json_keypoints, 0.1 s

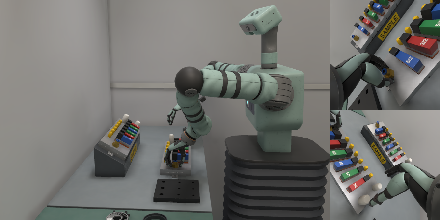R 377 -202 138, 0 0 -100, 97 26 0, 79, tips 12 -6 104, 17 85 105, 3 85 106. L 386 92 41, 0 0 -100, -99 15 0, 25, tips 13 -21 104, 18 -59 105, 3 -57 105. Base. Camera 344 1320 549, 7 -97 -22, -100 -7 0
{"right": {"points": [377.4, -201.8, 257.9, 329.2, -214.6, 138.1, 425.1, -189.0, 137.8], "thumb": [12.4, -6.4, 104.5], "index": [17.3, 85.5, 105.4], "middle": [3.3, 85.5, 105.6]}, "left": {"points": [386.8, 92.0, 160.9, 364.3, 95.6, 40.9, 408.5, 88.8, 40.8], "thumb": [13.0, -20.6, 104.2], "index": [18.0, -58.8, 104.8], "middle": [3.0, -57.1, 104.9]}, "base": [0.0, 0.0, 0.000]}

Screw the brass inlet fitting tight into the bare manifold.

{"right": {"points": [377.5, -201.5, 258.0, 329.4, -214.4, 138.1, 425.1, -188.8, 137.9], "thumb": [12.4, -6.6, 104.8], "index": [17.3, 85.5, 105.6], "middle": [3.3, 85.7, 105.5]}, "left": {"points": [386.6, 91.9, 160.9, 367.0, 94.9, 41.0, 405.6, 88.9, 40.9], "thumb": [12.9, -23.6, 104.3], "index": [18.0, -55.8, 104.9], "middle": [3.0, -54.3, 104.9]}, "base": [-0.2, -0.1, 0.000]}
